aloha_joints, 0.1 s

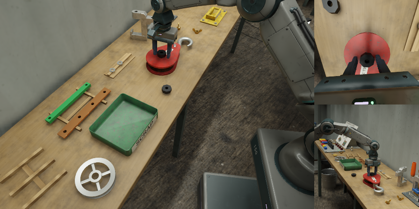R joints 48 50 8 67 -8 64 67, 527 -442 66, -1 -1 -100, 96 -27 0, 50. Torso joints 464. Camera 465 313 639, 7 -63 -77, -99 -12 1
[0.832, 0.866, 0.145, 1.177, -0.134, 1.109, 1.167, 0.46, 0.464]

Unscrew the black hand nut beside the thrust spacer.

[0.779, 0.860, 0.047, 1.177, -0.047, 1.102, 1.633, 0.46, 0.463]
